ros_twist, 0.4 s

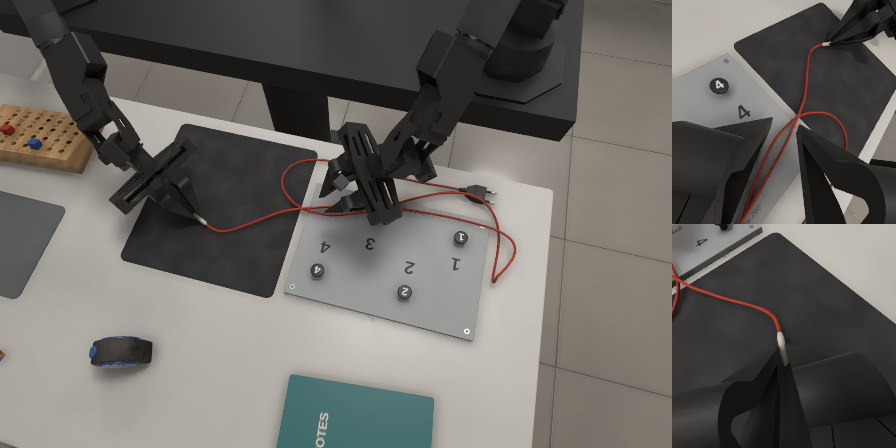R 499 5 819, 28 56 -78, 91 -41 3, 5. L 446 232 874, 26 -56 -78, -84 -54 10, 24. Camera 707 329 1467, -35 -12 -93, -26 97 -3

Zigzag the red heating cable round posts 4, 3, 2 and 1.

right_twist: {linear: {x: 0.000, y: 0.000, z: 0.000}, angular: {x: 0.00, y: 0.00, z: 0.00}}
right_gripper: {position: 0.000}
left_twist: {linear: {x: -0.009, y: -0.193, z: -0.058}, angular: {x: 0.28, y: 0.11, z: -0.05}}
left_gripper: {position: 0.024}
